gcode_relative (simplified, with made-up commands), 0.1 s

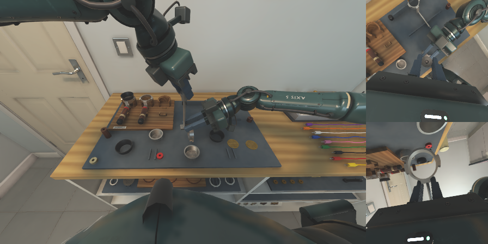R 402 -69 152, -1 90 -43, -100 -1 0, 20. L 401 -58 284, 26 -40 -88, -85 -53 0, 25. Base. Camera 111 -12 457, 71 -10 -70, -14 -99 0

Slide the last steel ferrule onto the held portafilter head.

T1 G91 G1 X0.0 Y0.0 Z0.0 A0.0 B0.0 C0.0 S0.0
T2 G91 G1 X0.1 Y0.1 Z-11.1 A0.0 B0.0 C0.0 S0.0
